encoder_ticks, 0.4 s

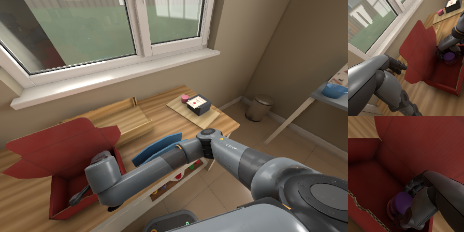R joints 56 9 -84 109 15 -84 78, 377 220 47, 6 4 -100, 85 52 7, 55, tips 17 9 124, 27 80 125, 6 80 125, -15 73 121. L joints -50 46 84 144 108 -86 -10, 264 451 275, 8 -1 -100, -96 27 -8, 96, tips 17 13 122, 29 -106 123, 6 -107 125, -18 -107 121. Torso joints 609. Base. Camera 129 -18 566, 69 -16 -71, -22 -97 0
2690,2156,1092,3285,2213,1096,2941,55,17,9,124,27,80,125,6,80,125,-15,73,121,1480,2570,3000,3685,3273,1069,1937,96,17,13,122,29,-106,123,6,-107,125,-18,-107,121,609,0,0,2048

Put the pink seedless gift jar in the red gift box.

2738,2158,1189,3363,2291,989,2913,94,17,-12,122,28,101,125,6,104,125,-18,104,121,1481,2571,3002,3685,3274,1069,1939,96,17,13,122,29,-106,123,6,-107,125,-18,-107,121,609,0,0,2048
